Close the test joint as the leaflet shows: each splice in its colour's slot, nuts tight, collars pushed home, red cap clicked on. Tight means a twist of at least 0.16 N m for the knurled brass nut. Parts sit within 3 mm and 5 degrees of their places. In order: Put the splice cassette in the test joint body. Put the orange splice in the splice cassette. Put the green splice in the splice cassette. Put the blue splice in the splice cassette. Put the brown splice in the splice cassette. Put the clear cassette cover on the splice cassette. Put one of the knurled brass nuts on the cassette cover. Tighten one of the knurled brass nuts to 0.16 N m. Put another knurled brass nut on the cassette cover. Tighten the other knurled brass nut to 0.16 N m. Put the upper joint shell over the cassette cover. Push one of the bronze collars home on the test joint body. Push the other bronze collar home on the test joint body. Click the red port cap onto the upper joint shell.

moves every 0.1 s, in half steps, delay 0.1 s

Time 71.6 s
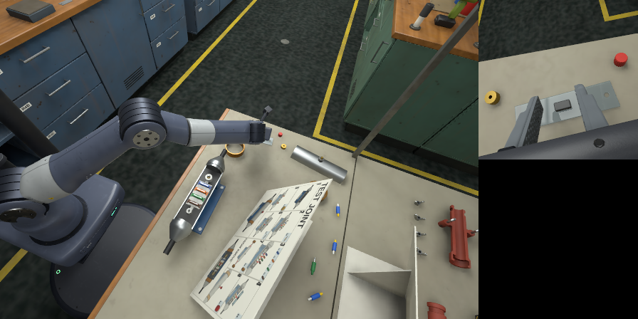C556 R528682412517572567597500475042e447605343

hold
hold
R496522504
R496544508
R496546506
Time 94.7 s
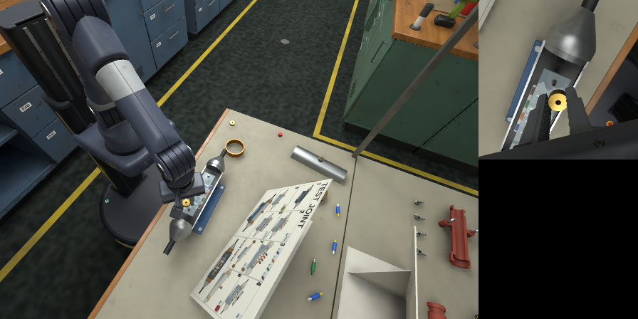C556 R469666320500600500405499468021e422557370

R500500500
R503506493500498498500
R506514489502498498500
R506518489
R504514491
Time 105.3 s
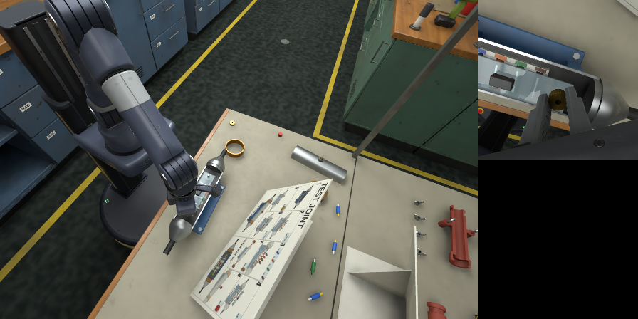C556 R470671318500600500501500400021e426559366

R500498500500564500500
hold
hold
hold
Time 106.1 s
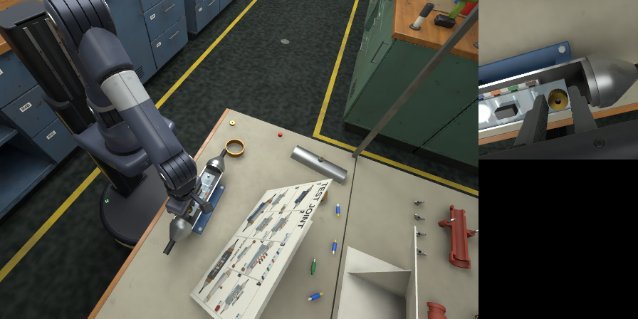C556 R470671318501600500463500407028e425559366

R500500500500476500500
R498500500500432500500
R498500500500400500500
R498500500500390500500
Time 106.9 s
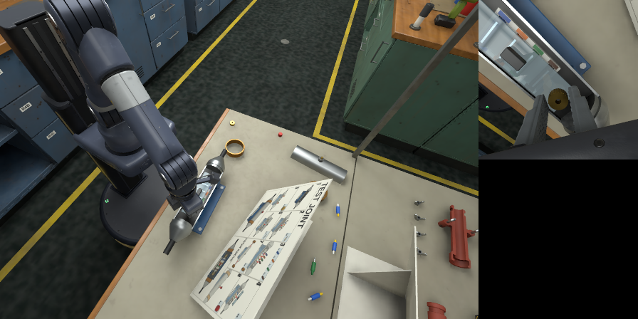C556 R470671318500600500578500438028e426559366

R498500500500390500500
R498500500500390500500
R500498500500390500500
R500498500500388500500
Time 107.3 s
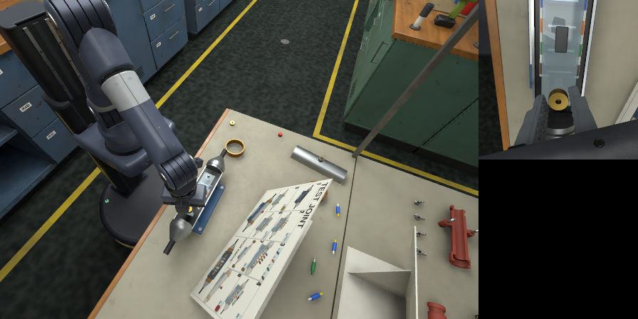C556 R470671318500600500599500515028e426559366

R498498500500388500500
R498500500500390500500
R498500500500388500500
R500500500500390500500
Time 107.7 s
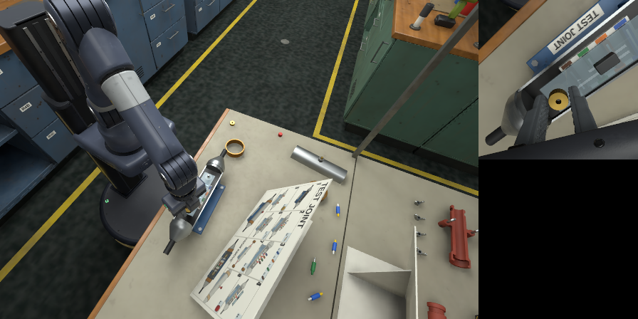C556 R470671318500600500554500584028e426559366

R500498500500390500500
R498498500500388500500
R498498500500390500500
R498500500500390500500
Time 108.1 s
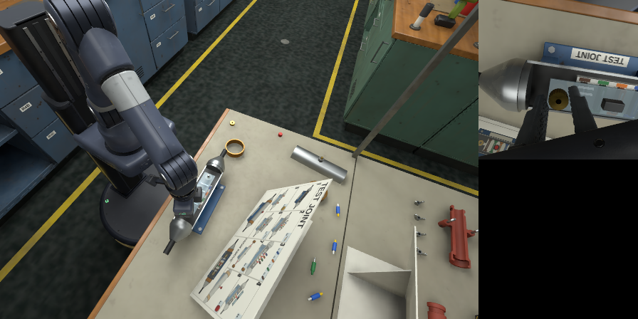C556 R470671318500600500475500597028e426559366

R500500500500388500500
R500500500500388500500
R498498500500390500500
R498498500500390500500
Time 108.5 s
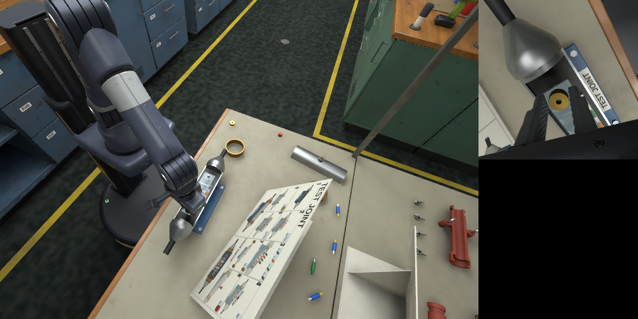C556 R470671318500600500411500546028e426559366

R498498500500388498500
R500500500500388498500
R500500500500414500500
R500500500500458500500
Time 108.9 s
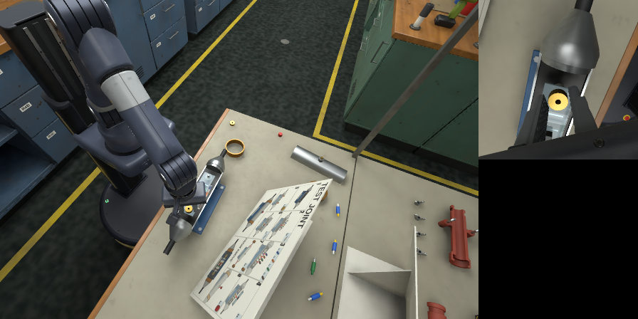C556 R470671318500600500404500471028e426559366

hold
R498498500
R498498500500502500486
hold
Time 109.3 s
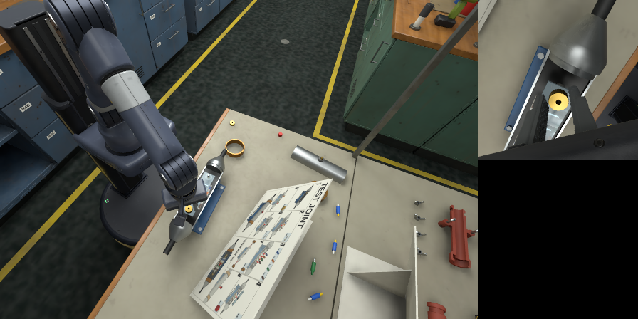C556 R470671318500600500406500467026e426559366

hold
hold
R498500500500524500500
R498500500500568500500
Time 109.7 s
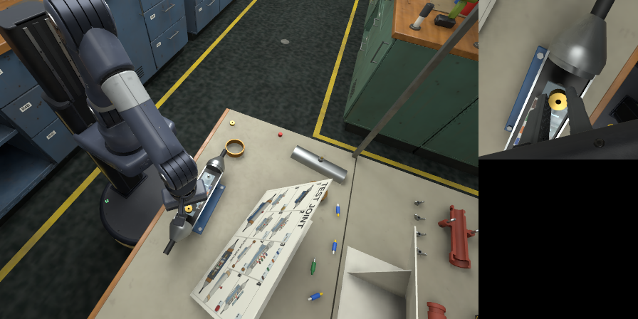C556 R470671318500600500404500473021e426559366

R498500500500600500490
R498500500500610500500
R498500500500612500500
R500500500500612500500
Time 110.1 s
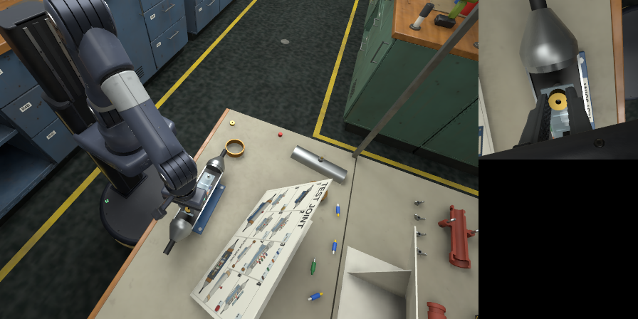C556 R470671318501600500413500550021e426559366

R500500500500612500500
R500500500500612500500
R500500500500610500500
R500500500500610500500
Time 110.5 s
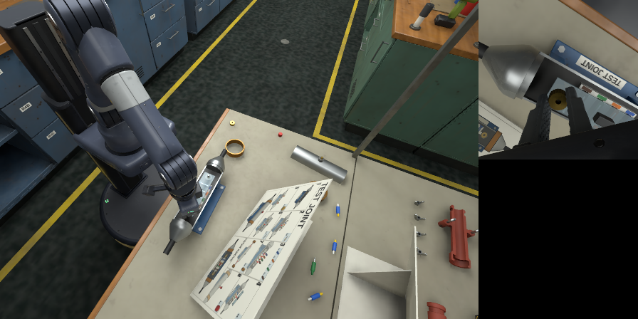C556 R470671318500600500480500598021e426559366

R500500500500610500500
R500500500500610500500
R500500500502610500500
R500500500502610500500
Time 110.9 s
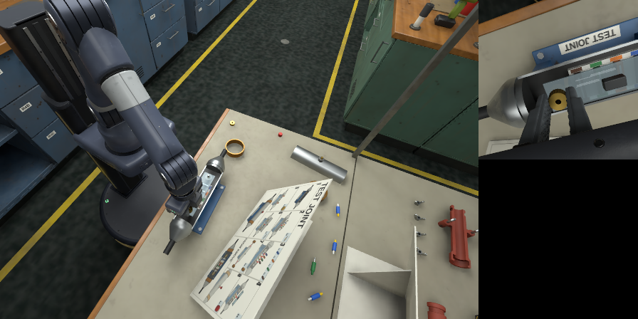C556 R470671318500600500558500581021e426559366

R500500500500612500500
R500500500500610500500
R500500500500612500500
R500500500500610500500
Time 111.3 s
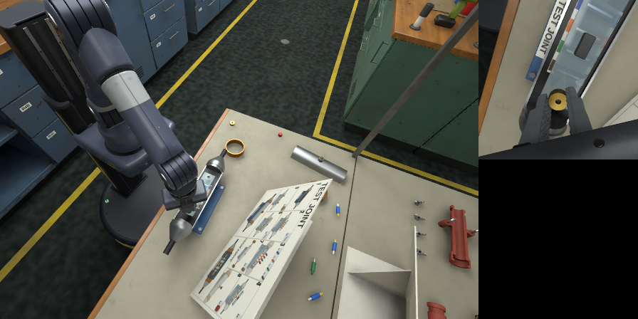C556 R470671318500600501599500511021e426559366

R500500498500610500500
R500500498500612500500
R498500498500610500500
R498500500500610500500
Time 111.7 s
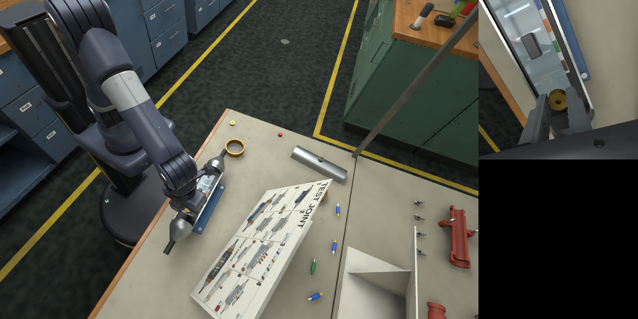C556 R470671318501600500575500434021e426559366

R498500500500612502500
R498500500500612502500
R498500500500610500500
R498500500500610500500
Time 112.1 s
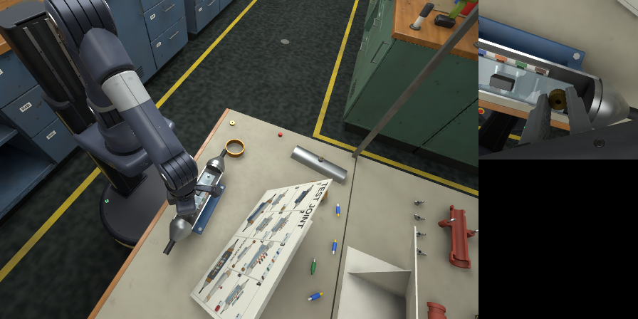C556 R470671318500600500501500400021e426559366

R498500500500586500500
R498500500500542500500
hold
hold
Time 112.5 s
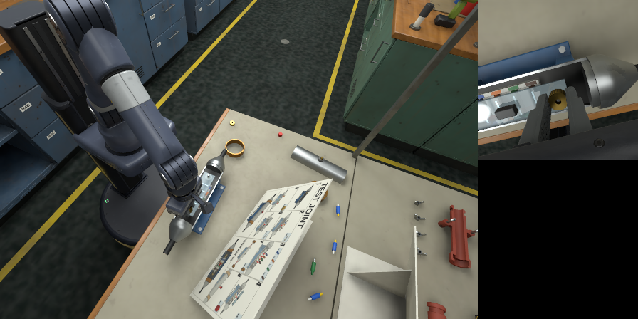C556 R470671318500600500463500407021e426559366

R498500500500500500510
R498500500500500500507
hold
hold
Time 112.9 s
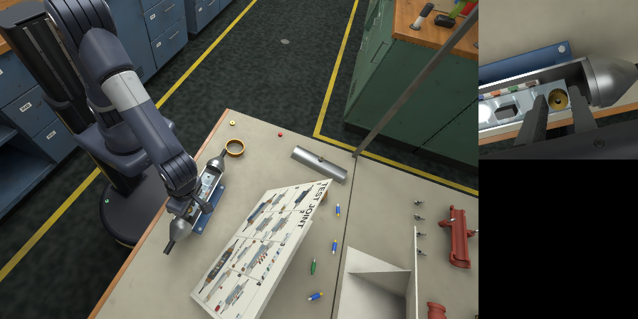C556 R470671318500600500462500407028e426559366

R500498500500492500500
R500498500500454500500
R500498500500412500500
R498500500500392500500
R498500500500388500500
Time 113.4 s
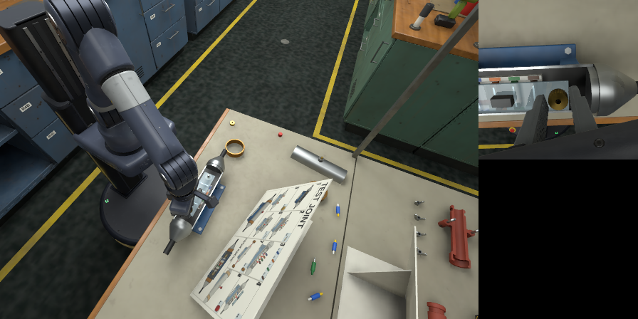C556 R470671318500600500506500400028e426559366

R498500500500388500500
R500498500500390500500
R500498500500388500500
R500498500500388500500
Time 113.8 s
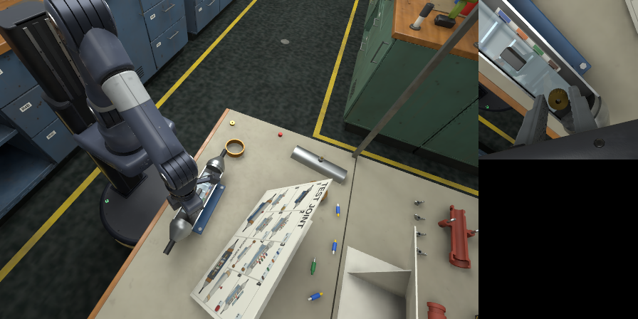C556 R470671318500600500578500437028e426559366

R498500500502388500500
R498500500502390500500
R498500500500392498500
R500498500500390498500
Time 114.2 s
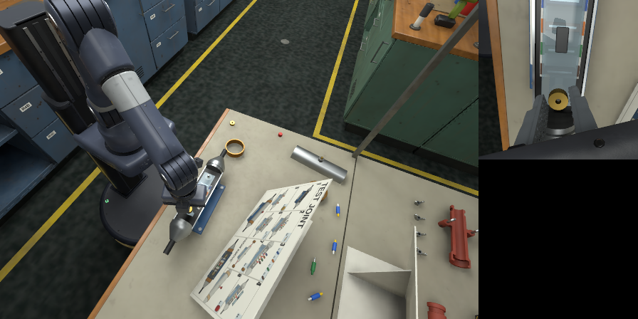C556 R470671318500600501599500516028e426559366

R498498500500388500500
R498500500500390500500
R498500500500388500500
R500498500500388500500
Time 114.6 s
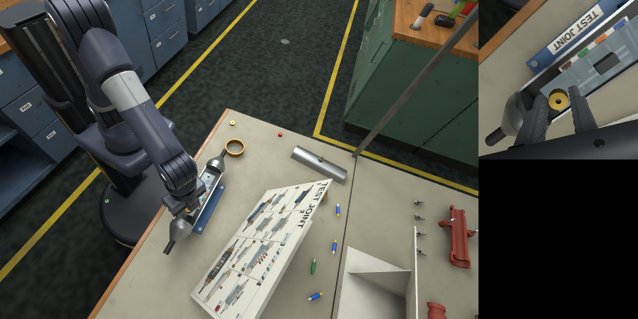C556 R470671318500600501555499584028e426559366

R500498500500388500500
R498500500500390500500
R498500500500390500500
R500500500500388498500
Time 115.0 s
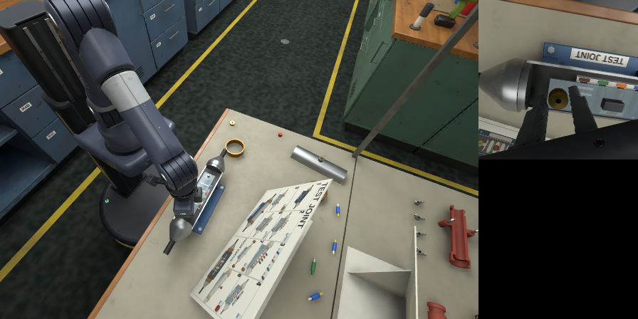C556 R470671318500600501475499597028e426559365

R500498500500388498500
R498498500500388500500
R498498500500390500500
R500500500500390500500
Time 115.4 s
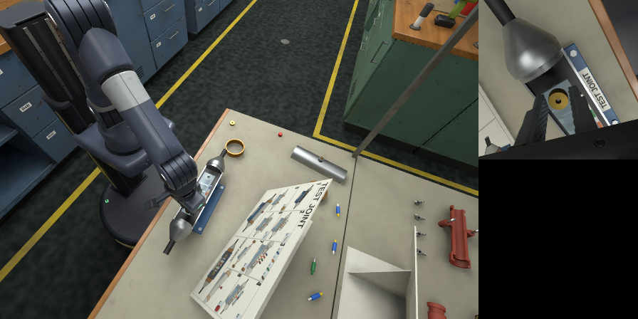C556 R470671318500600501411500546028e426559366

R498500500500388498500
R498500500500396498500
R498498500500436500500
hold
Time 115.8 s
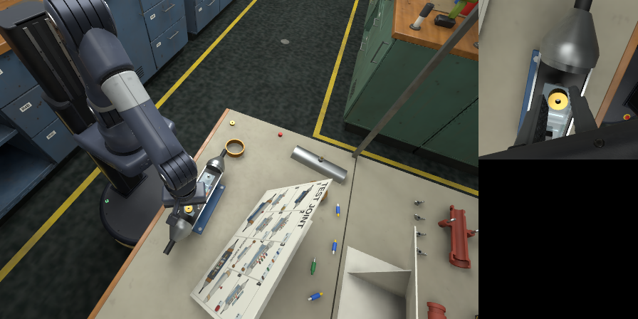C556 R470671318500600501404500471028e426559366

R500500500500496500500
R500500500500500498486
hold
hold
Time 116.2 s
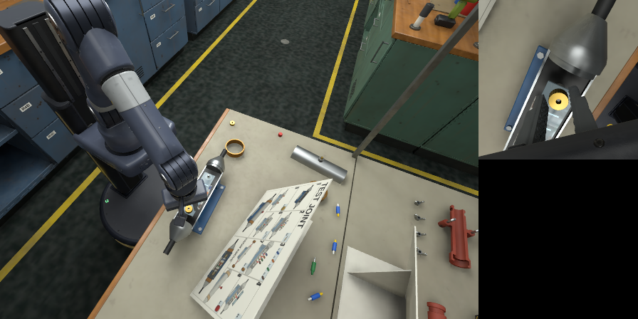C556 R470671318501600501406501467024e426559366

hold
R498498500500508500500
R498498500500546500500
R498498500500588500490
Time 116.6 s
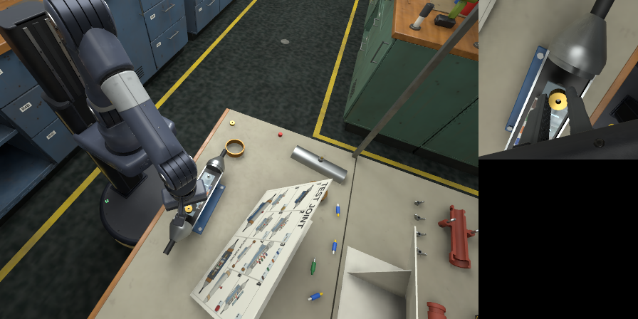C556 R470671318501600500404501473021e425559366

R498498500500608502500
R498498500500610502500
R500498500500610500500
R500498500500610500500
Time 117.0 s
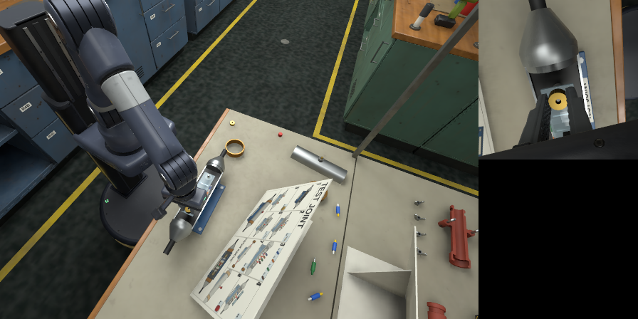C556 R470671318500600500413500550021e426559366

R500498500500612500500
R500498500500612500500
R500498500500610500500
R500498500500610500500
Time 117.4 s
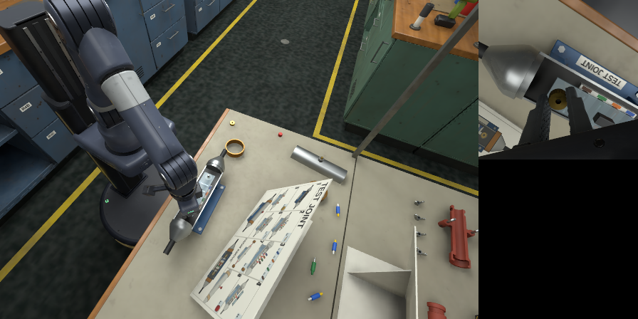C556 R470671318500600500479500598021e426559366

R500498500500612500500
R500498500500612500500
R500498500500610500500
R500498500500612500500
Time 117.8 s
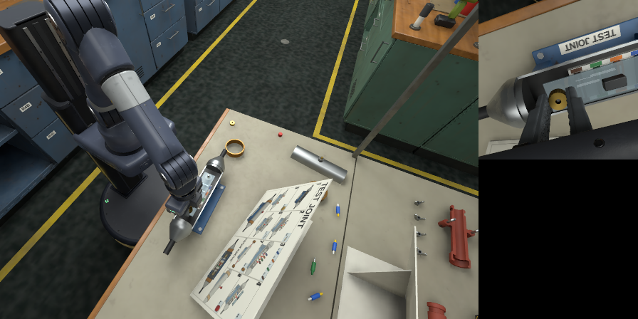C556 R470671318500600500558500581021e426559366

R500498500500610500500
R500498500500610500500
R500498500500612500500
R500498500500612500500
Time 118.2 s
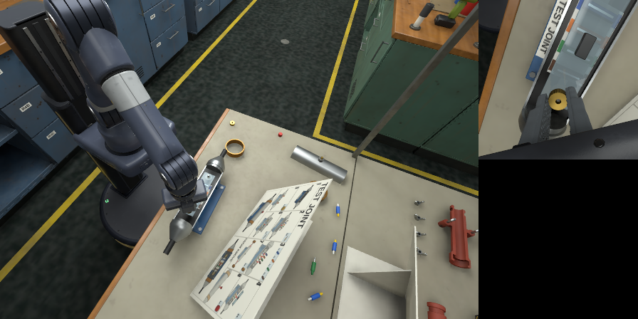C556 R470671318500600500599500512021e426559366

R500498500500612500500
R498498500500612500500
R498498500500612500500
R498498500500612500500
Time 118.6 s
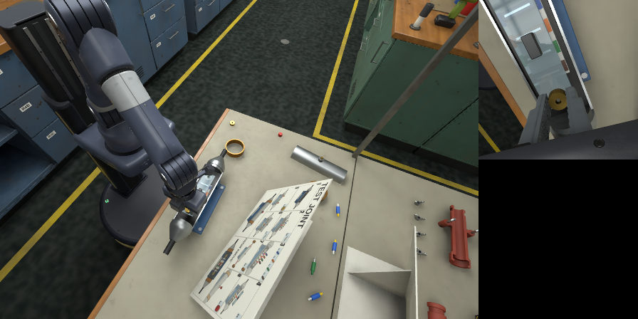C556 R470671318500600500575500434021e426559366

R498498500500610500500
R498498500500610500500
R498498500500610500500
R498498500500604500500
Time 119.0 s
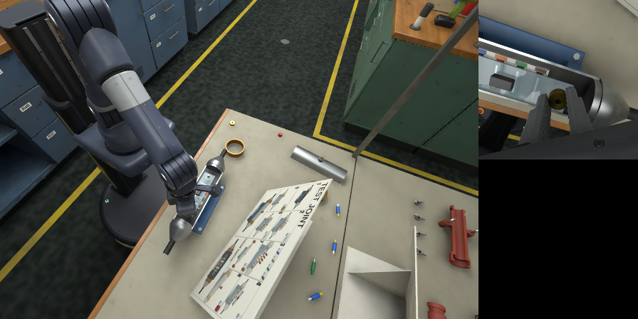C556 R470671318500600500501500400021e426559366

R498498500500564500500
R498498500500524500500
hold
hold
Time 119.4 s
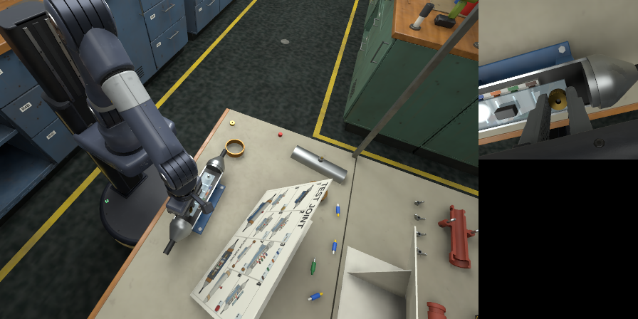C556 R470671318500600500463500407021e426559366

R498498500500500500510
R498498500500500500506
hold
hold
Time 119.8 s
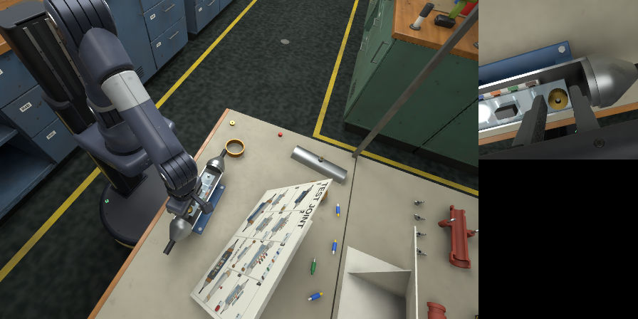C556 R470671318500600500463500407027e426559366

R500500500500474500500
R500500500500430500500
R500500500500400500500
R498498500500390500500
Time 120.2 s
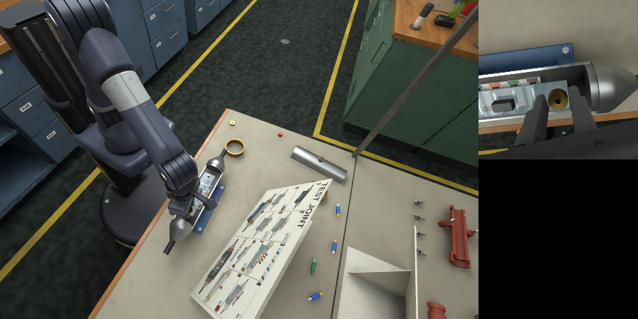C556 R470671318500600500496500400027e426559366

R498498500500390500500
R498500500500388500500
R500500500500388500500
R500498500500390500500
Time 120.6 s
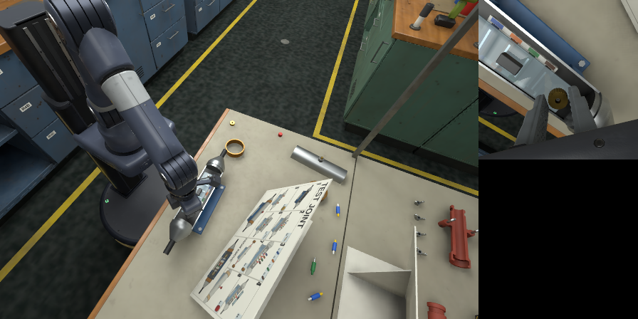C556 R470671318500600500571500430027e426559366

R498498500502390500500
R498500500502390500500
R498500500500390500500
R498498500500388498500
